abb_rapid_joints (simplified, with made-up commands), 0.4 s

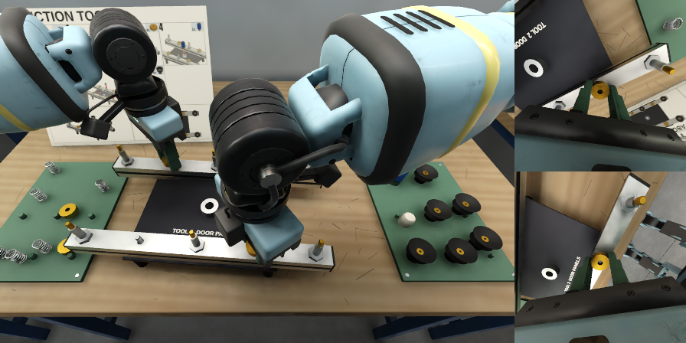R joints 135 13 -98 119 -78 79 160, 345 2 944, 0 1 -100, -84 -55 0, 29. L joints 119 37 -84 100 91 -96 -163, 518 169 943, 0 0 -100, 72 70 0, 28. Torso joints 383. Base. Head 0 50. Camera 200 0 1281, 65 0 -76, 0 -100 0
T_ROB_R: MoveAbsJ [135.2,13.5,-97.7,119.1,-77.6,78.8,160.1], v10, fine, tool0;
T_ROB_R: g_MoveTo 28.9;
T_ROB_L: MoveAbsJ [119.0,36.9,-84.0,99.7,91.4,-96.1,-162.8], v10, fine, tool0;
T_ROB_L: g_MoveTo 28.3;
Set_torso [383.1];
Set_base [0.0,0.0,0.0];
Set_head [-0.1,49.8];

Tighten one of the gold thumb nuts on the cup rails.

T_ROB_R: MoveAbsJ [135.4,13.5,-97.5,119.0,-77.4,79.0,160.3], v10, fine, tool0;
T_ROB_R: g_MoveTo 43.9;
T_ROB_L: MoveAbsJ [119.0,36.9,-84.0,99.7,91.4,-96.1,-163.0], v10, fine, tool0;
T_ROB_L: g_MoveTo 43.3;
